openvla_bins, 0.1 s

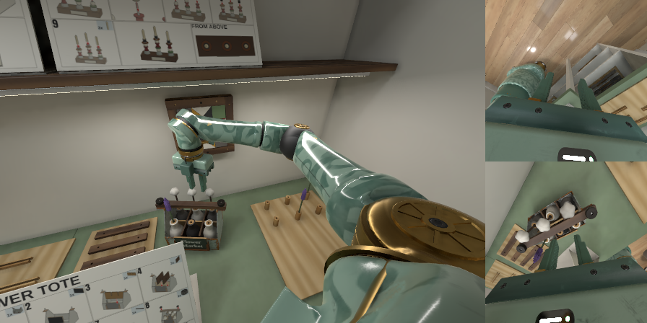R -148 81 565, -1 83 56, 96 17 -24, 31. L -606 524 28, -1 83 56, -75 -37 55, 48. Base. Head -45 34. Camera 1465, 0 -83 -56

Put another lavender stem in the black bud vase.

147 127 132 128 128 128 72 128 128 128 128 128 128 111 128 128 128 128 128
